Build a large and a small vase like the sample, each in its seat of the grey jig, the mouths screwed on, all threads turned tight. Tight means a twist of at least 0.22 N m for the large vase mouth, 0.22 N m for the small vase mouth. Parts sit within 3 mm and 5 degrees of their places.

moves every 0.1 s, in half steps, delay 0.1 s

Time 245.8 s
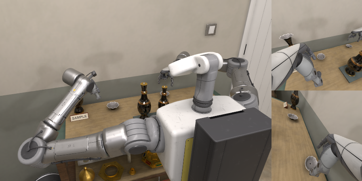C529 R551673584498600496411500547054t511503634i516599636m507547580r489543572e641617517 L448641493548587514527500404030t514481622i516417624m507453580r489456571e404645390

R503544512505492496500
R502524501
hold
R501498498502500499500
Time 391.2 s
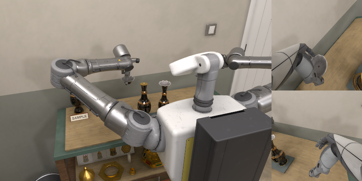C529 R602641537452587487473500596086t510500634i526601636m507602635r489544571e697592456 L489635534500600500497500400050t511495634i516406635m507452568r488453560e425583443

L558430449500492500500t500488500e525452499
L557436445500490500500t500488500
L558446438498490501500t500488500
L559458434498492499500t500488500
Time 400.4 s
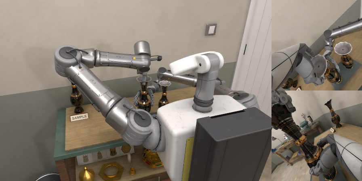C529 R510669512493537407400500507074t511505634i527593635m508597635r489546560e616647519 L510628511500600500497500400049t511494634i516406635m507452568r488453560e431573443

Rt501525498 L499502496499604498500t501485500
Rt502526498 L499500498501604498500t501486500i502515500
Rt502526499 L500502500501604498500t501486500
Rt502525499 L500502500499604498500t501486500
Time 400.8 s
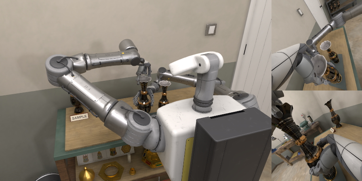C529 R510669512493537407400500507074t511505634i527593635m508597635r489546560e616647519 L510628511499600500422499437049t511493634i516406635m507452568r488453560e423583439

Rt502525499 L502500499498604499500t501486500
Rt502525498 L502500499498604499500t501486500
Rt502526498 L502500499498606499500t501486500e546546583
Rt502526498 L501500498498606501500t500486500i500514500
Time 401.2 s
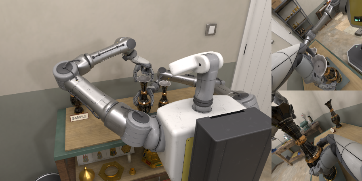C529 R510669512493537407400500507074t511505634i527593635m508597635r489546560e616647519 L510628511500600501400500500049t511493634i517406635m507452568r488453560e426591449

Rt502526499 L501500498498606501500t500486500
Rt502525499 L502500499498582501500t501486500e562520568
Rt502525499 L504500499498540501500t501485500
Rt502525498 Lt501485500
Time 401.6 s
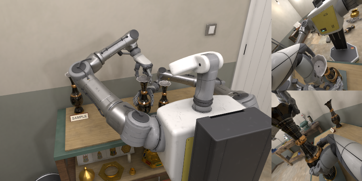C529 R510669512493537407400500507074t511505634i527593635m508597635r489546560e616647519 L510628511501600501421500561049t511494634i516407635m507452568r488453560e438597465

Rt502526498m498488499 Lt501485500i501513500
Rt502526499 Lt501485500
Rt502526499 L501500498t500493500i500506500
Rt502525499m499488499 Lt500500501i499500500
Rt502525498 Lt500501500i500499500
Rt502525498 Li500499500
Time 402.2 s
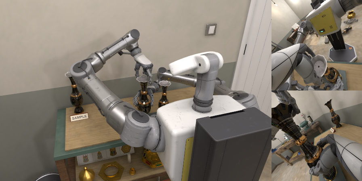C529 R510669512493537407400500507074t511505634i527593635m507597635r489546560e616647519 L510628511500600500421500562053t511497634i516406635m507452568r488453560e439597465

Rt502525498 Lt500499500i500499500
Rt502525499 Lt500499500i500499500
Rt502525499 Lt499503500i500495500m500500501
Rt502525499 Lt499508500i500491500m500501506r500502505
Rt502525499 Lt498509500i500491500m500502508r501503507
Rt502525499 Lt499505500m500502508r501503507
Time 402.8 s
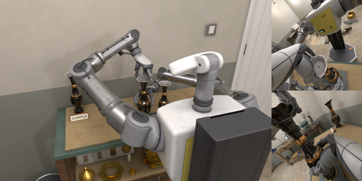C529 R510669512493537407400500507074t511505634i527593635m507597635r489546560e616647519 L510628511500600500421500562062t510503634i516398635m507452571r488454563e439597465

Rt502525499 Lt500499500m500500506r500501506
Rt503525499 Lm500499504
Rt503525499 Lt500498500r500500503
Rt503525498 Lt500499500
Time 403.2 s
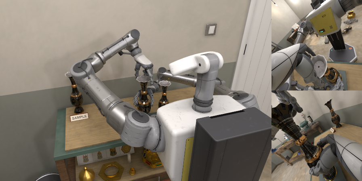C529 R510669512493537407400500507074t511505634i527593635m507597635r489546560e616647519 L510628511500600500421500562064t510504634i516395635m507453579r489456571e439597465

Rt503525499 L499498498m500500501
Rt503525499 L499496498
Rt503525499
Rt503525499 L499498498
Rt503525499
Rt503525499
Rt503525499
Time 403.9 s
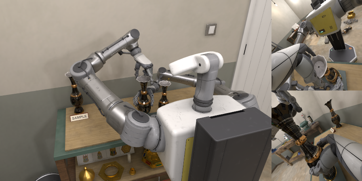C529 R510669512493537407400500507074t511505634i527593635m507597635r489546560e616647519 L510628510500600500421500562063t510503634i516395635m507453580r489456571e439597465

Rt503525499
Rt503525499
Rt503525499 L502500499
Rt503525499
Rt503525499
Rt503525499
Rt503525499
Rt503525499 L499498498500494500500
Rt503525499 L499498498500456500500
